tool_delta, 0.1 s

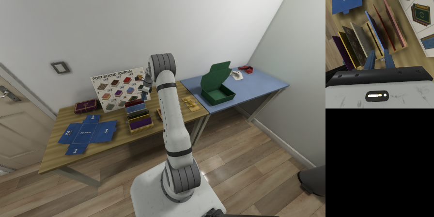R -163 585 667, -36 91 -21, -2 22 98, 23. Base. Camera 758, 0 72 69, 100 0 0

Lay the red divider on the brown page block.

R531513522489473474500 B500500500
